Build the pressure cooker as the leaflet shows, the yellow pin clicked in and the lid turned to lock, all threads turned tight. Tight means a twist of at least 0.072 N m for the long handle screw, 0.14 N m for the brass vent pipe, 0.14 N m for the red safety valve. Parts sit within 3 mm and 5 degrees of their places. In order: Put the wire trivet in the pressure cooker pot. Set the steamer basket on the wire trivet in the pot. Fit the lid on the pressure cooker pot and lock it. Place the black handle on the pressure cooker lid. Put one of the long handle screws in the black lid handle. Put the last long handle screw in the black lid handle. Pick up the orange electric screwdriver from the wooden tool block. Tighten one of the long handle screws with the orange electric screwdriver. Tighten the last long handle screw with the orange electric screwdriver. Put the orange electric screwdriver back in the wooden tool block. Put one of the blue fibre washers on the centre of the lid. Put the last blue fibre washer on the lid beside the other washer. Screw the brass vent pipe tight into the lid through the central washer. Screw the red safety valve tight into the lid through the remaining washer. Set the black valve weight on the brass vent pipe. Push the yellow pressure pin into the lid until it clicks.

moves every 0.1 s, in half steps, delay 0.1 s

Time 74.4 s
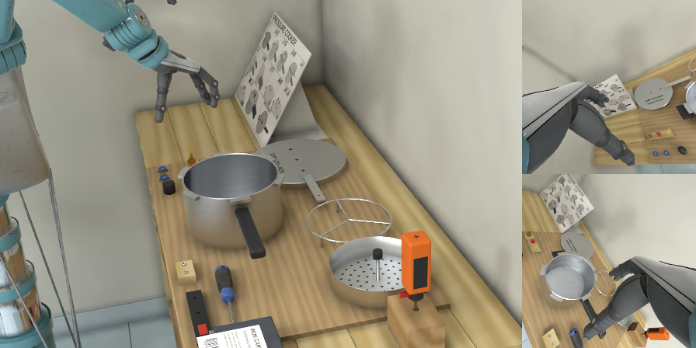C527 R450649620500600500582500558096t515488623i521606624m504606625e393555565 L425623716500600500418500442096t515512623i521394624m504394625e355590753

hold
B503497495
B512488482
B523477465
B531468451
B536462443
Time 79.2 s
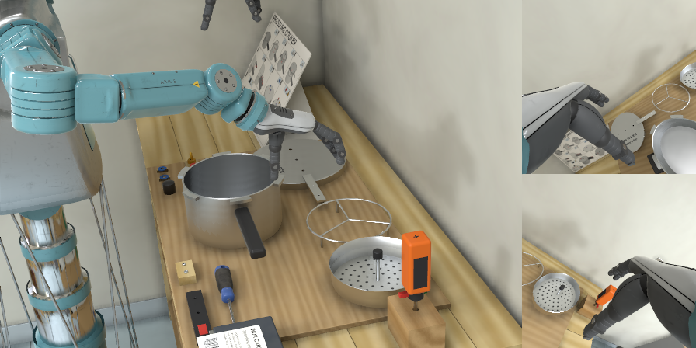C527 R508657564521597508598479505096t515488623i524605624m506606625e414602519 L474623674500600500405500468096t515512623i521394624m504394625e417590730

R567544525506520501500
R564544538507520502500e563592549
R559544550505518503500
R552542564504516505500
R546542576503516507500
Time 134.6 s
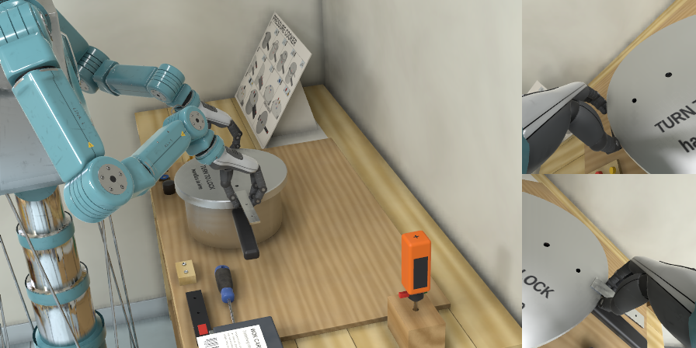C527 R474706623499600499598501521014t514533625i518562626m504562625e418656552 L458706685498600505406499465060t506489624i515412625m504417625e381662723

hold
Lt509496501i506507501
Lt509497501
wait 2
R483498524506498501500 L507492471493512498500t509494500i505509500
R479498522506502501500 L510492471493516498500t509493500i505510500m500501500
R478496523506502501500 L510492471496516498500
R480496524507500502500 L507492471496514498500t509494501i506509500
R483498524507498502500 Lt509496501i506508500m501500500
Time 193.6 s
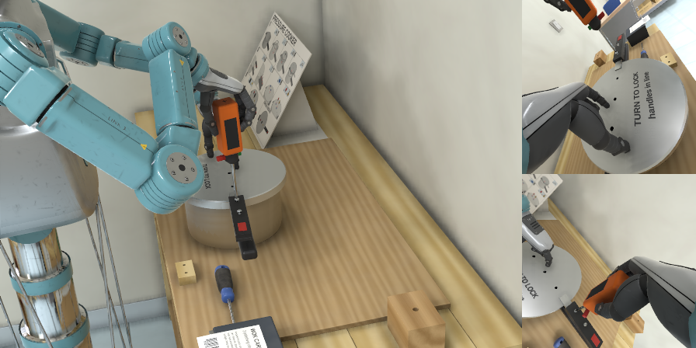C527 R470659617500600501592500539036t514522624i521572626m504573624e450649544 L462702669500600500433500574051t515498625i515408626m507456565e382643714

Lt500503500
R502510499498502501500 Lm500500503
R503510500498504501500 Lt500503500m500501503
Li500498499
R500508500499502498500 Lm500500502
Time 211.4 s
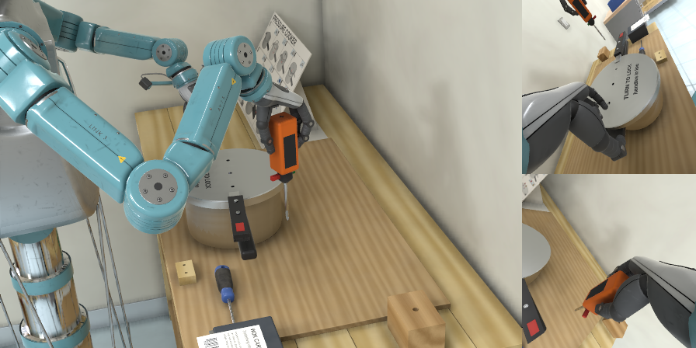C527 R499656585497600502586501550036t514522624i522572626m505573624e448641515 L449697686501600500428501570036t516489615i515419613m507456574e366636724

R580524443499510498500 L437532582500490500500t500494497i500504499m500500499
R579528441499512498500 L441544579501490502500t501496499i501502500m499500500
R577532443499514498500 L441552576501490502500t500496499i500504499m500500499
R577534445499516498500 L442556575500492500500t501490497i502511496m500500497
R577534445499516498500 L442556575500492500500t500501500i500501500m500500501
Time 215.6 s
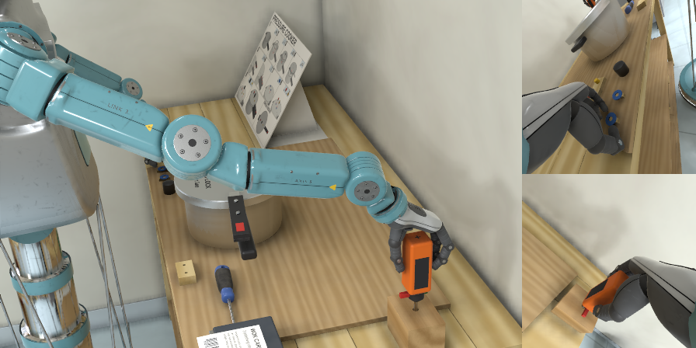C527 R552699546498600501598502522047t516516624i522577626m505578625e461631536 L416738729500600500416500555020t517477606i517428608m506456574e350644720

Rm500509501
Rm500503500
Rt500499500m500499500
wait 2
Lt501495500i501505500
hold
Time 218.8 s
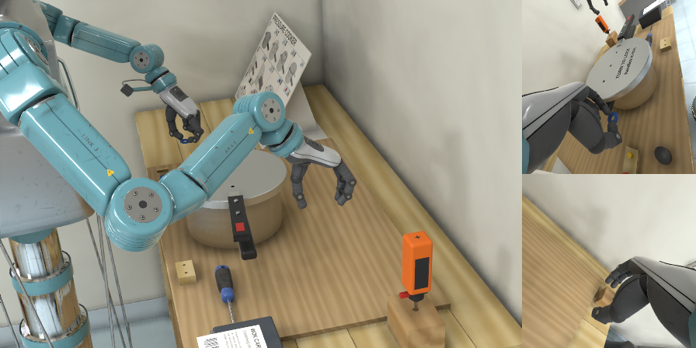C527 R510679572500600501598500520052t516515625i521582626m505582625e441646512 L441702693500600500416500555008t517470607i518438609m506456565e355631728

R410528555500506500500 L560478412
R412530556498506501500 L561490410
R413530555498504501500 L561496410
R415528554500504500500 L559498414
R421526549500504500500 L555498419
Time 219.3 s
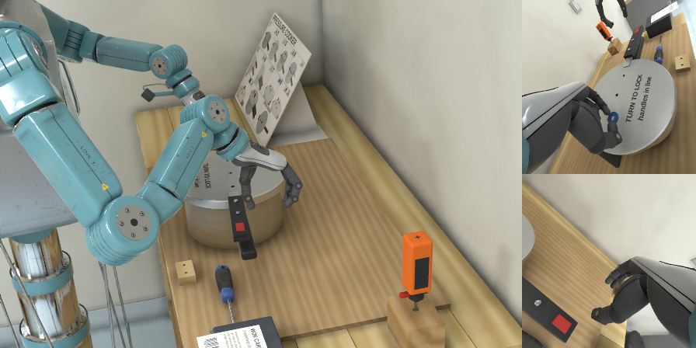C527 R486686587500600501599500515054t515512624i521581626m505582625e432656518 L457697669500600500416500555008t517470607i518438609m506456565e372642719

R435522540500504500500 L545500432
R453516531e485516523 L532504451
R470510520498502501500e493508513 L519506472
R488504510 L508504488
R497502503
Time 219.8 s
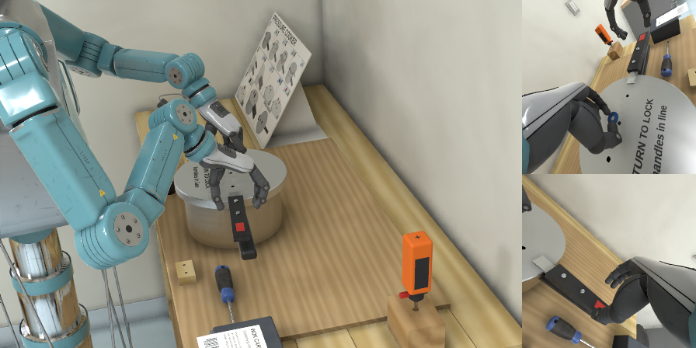C527 R473690595500600500599500512055t515512624i521581626m505582625e426662525 L466698656500600500416500555008t517470607i518438609m506456565e385648708

hold
hold
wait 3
R500522500 L504518505
R502542499 L508534507
R502548499500502500500 L507534505
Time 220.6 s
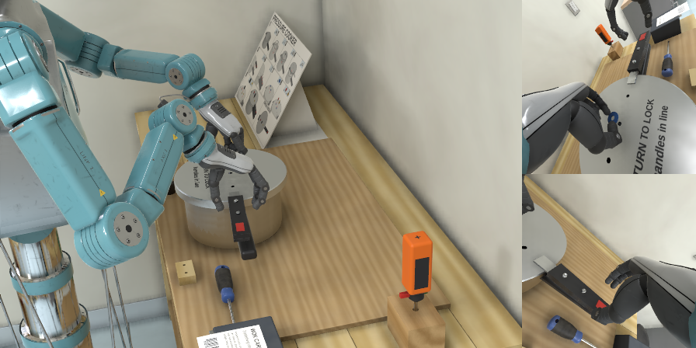C527 R473692596500600500599500512055t515512624i521581626m505582625e426663525 L466699656500600500416500554008t517470607i518438609m506456565e385648708

R500542500 L504524502
R498532501 L501516502
R498524501 L500512500t500498499i500504498m500499499
L500508500t500499499i500501499m500499500
R500504500 Lt500501500i500499500m500501500
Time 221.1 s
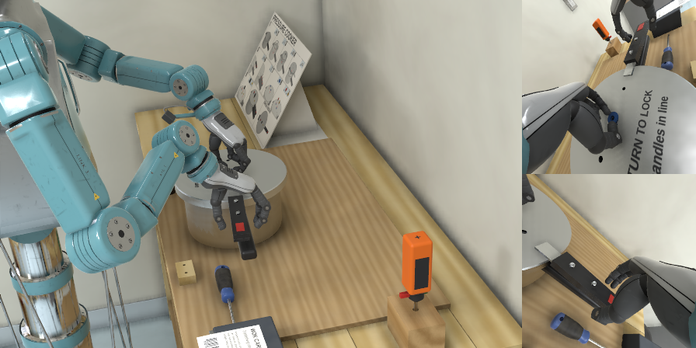C527 R473702595500600500599500511055t515512624i521581626m505582625e423664524 L467706657500600500416500555008t517470607i518438609m506456565e385650706

Lt500502500i500498500m500501501
Lt500503500i500498500
Lt499506501i499493500m500500503
Lt499505500m500500506
Li499495499m500500506
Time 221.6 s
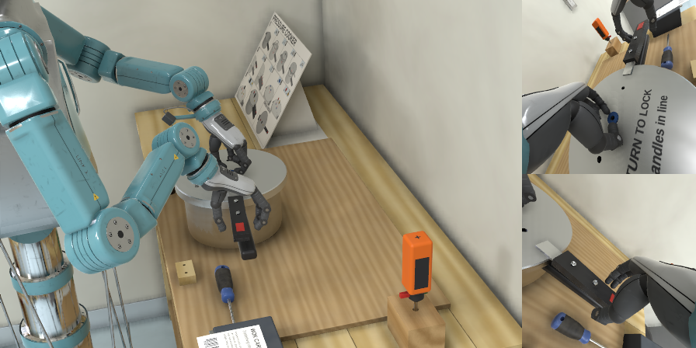C527 R473703596500600500599500511055t515512624i521581626m505582625e422664524 L467706657500600500416500555012t517473607i518435608m506457566e385650706

Lt500501499m500500505
Lm500500503
Lm500500502
Lm500500502
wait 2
Rt500505500i500495500m500495500 L498484501
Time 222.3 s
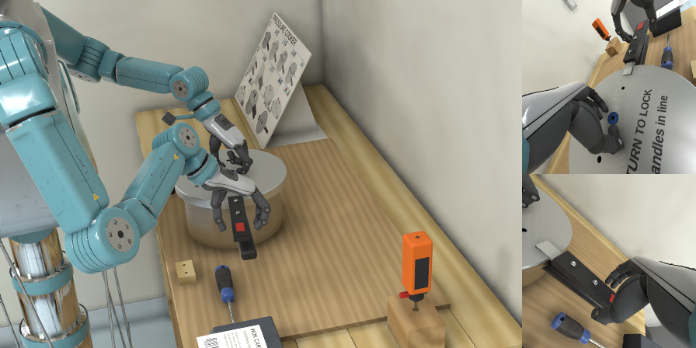C527 R473703595500600500599500511055t515512624i521581626m505582625e422664524 L467706657500600500416500555018t517476606i517430607m506457574e385650706

L495470504
Ri500495500 L485468520
Rt500504500i500494500m500495500 L472474535t500501500i500498500
Rt500504500i500494500 L454486555
Rt499504500i500494500m500495500 L440496572i500499500
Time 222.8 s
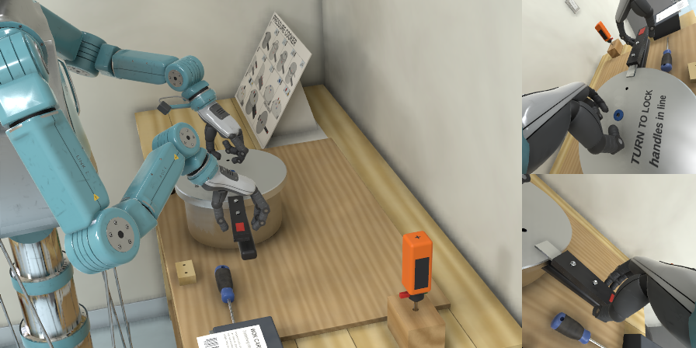C527 R473703595500600500599500511044t516517625i521576626m505576625e422664524 L464700661500600500416500554018t517477606i517430607m506457574e382647710

Rt499504500i500494500m499495500 L435500581
Rt500504500i500494500 L433502583
Rt500505500i500494500m500496500 L434504584
Rt500505500i500499500m500495500 L433508583
R503500500500498500500t500502500 L435522579
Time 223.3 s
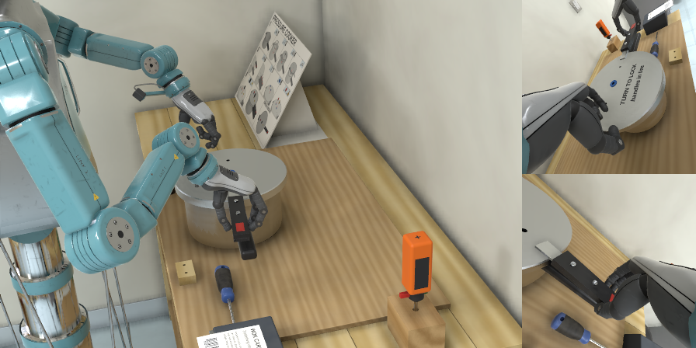C527 R473703596500600500599500511031t515523625i521568626m504569625e422664524 L447700681500600500416500555020t517477606i517429608m506457574e363638724

R506500501500496500500t500500499m500498500 L438540576
R508500501500496500500t501508498i500492498m500499499 L443554572
R507500499500496500500t501517496i500487497m500497499 L446562570
R506500501500496500500t502523494i500485496m500495498 L446564570
R506500501 L446564567
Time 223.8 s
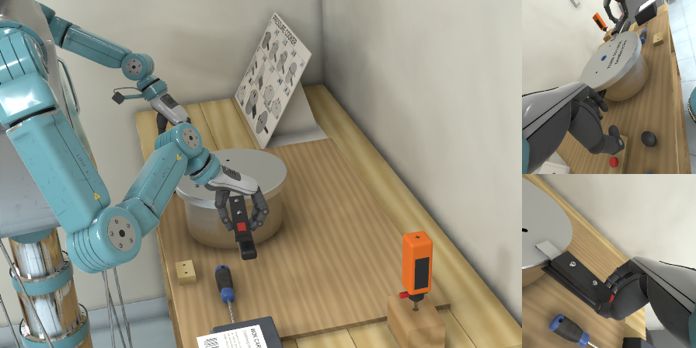C527 R474703596500600500599500514028t515523624i521566626m504567625e423663524 L431711701500600499416500554020t517477606i517429608m506457574e350630728

L453562559
L461560547
L472552533
L484540518
L493522508
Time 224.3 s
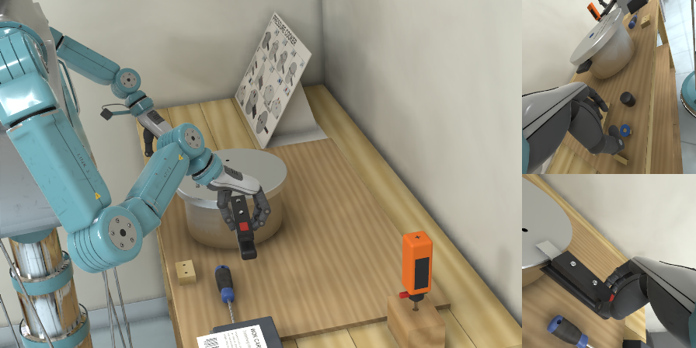C527 R475703596500600500599500515027t515524624i521566626m504566625e424663524 L419727715500600499416500554020t517477606i517429608m506457574e346634726

L498508501
hold
hold
L500500500
hold
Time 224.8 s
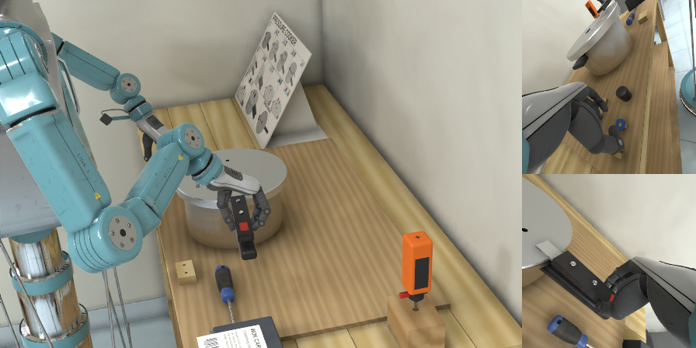C527 R475703596500600500599500515027t515524624i521566626m504566625e424663524 L419729716500600500416500555020t517477606i517429608m506457574e346636724

hold
L501518502e509510495
L501536502e516522487
L502536499
L502526499
L500520500
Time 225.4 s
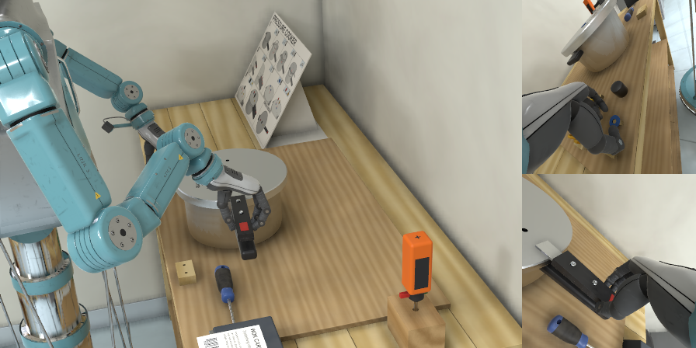C527 R475703596500600500599500515027t515524624i521566626m504566625e424663524 L419735717500600499416500555020t517477606i517429608m506457574e348640722

L500514500
hold
L500502500
Lt500497500i500503500
Lt500495500i500505500
hold
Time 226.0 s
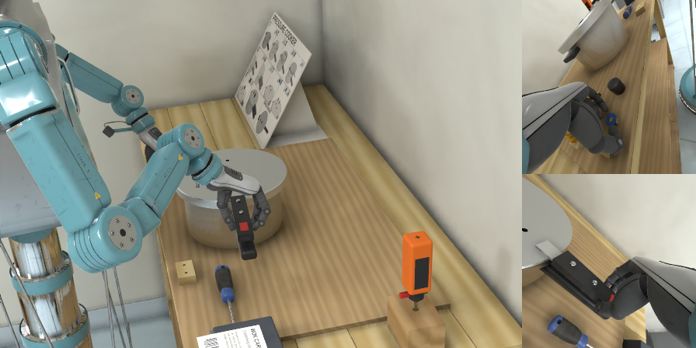C527 R475703596500600500599500515027t515524624i521566626m504566625e424663524 L419738717500600500416500555018t517476606i517430608m506457574e349642721

Li501505500
Li501505500
Lt501499500i501505500
Lt500498500i500505500
Lt500497500i500505500
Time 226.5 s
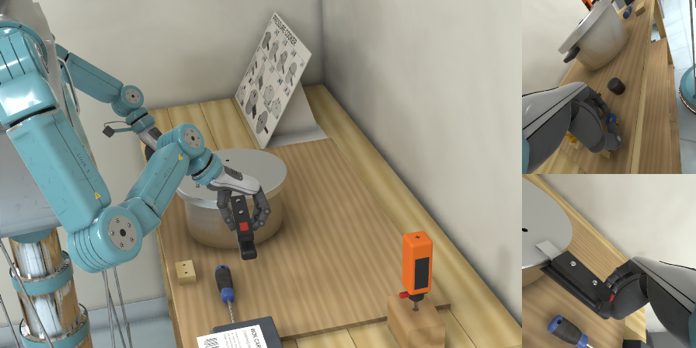C527 R475703596500600500599500515027t515524624i521566626m504566625e424663524 L419738716500600500416500555010t517472607i518437608m506457574e349642721

Lt500500499i500501499
Lt500498498i500502498m500500498
Rt501520495i499485495m501495498 Lt501497498i501503498m500500497
L500492500t501496499i501504499m500500497
L500484500t500497499m500500497
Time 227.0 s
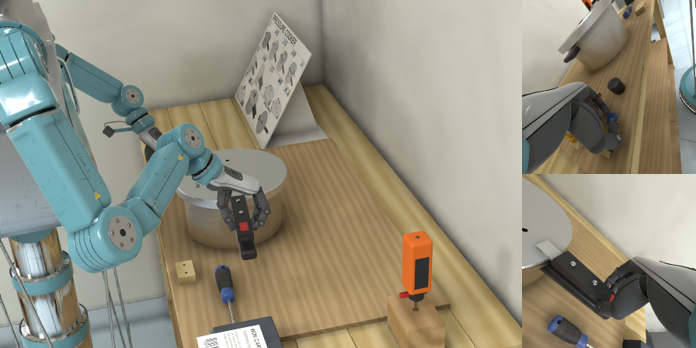C527 R475703596500600500599500515027t515524624i521566626m504566625e424663524 L419738716500600500416500555009t518471606i518438608m506457572e349642721

L500478500m500500497
L502472499i501505497m500500497
L503458497m500500497
L508442494
L522428480m500500497
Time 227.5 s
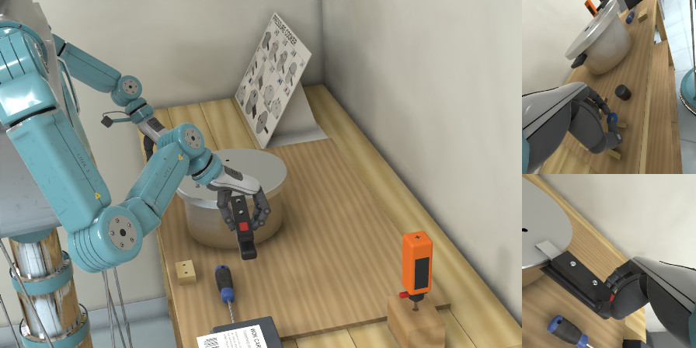C527 R475703596500600500599500515027t515524624i521566626m505566625e424663524 L419729716500600500416500555009t518471607i518437608m507457568e347637724

L538422461
L552428447
L562436440m500499499
L566440436
L567440433
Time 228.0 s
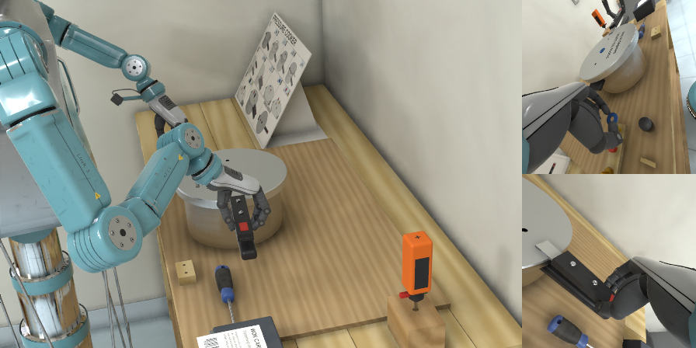C527 R475703596500600500599500514027t515524624i521566626m505566625e424663524 L432711704500600500416500555009t518471607i518438608m507456565e350629729

L567442433
L568448432
L571464429
L574480427
L573490428
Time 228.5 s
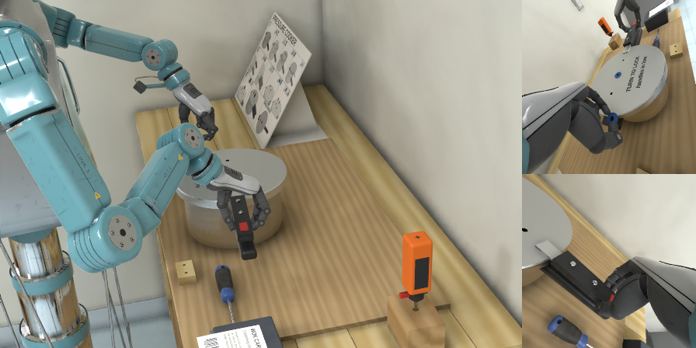C527 R475703596500600500599500514027t515524624i521565626m505566625e424663524 L450698686500600500416500555009t518471607i518438608m507456565e363634726

L565496434
L548502451
L532504469e536508481
L516504485
L506502495
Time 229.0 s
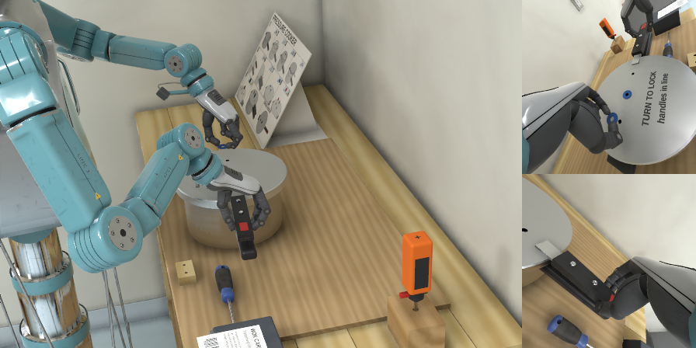C527 R475703596500600500599500514027t515524624i521566626m505566625e424663524 L464698673500600500416500555009t518471607i518438608m507456565e379641717

hold
L500500500
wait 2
L503518500
L506536501
L503536500
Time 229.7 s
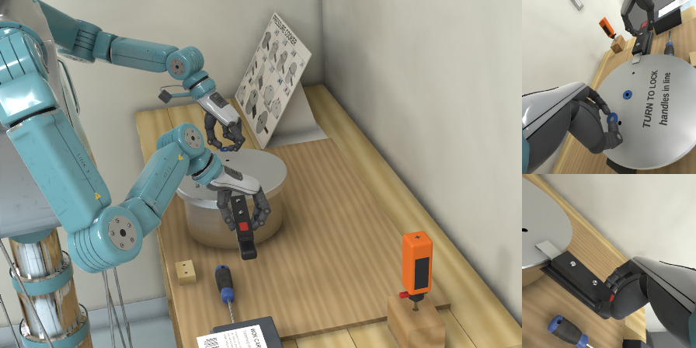C527 R475703596500600500599500515027t515524624i521565626m505566625e424663524 L464700672500600500416500555009t518471607i518438608m507456565e380642716

L501526502
L500518500
L500512500t498498498i500504498
L500506500t499499500i500501500
Lt500501500i500499500
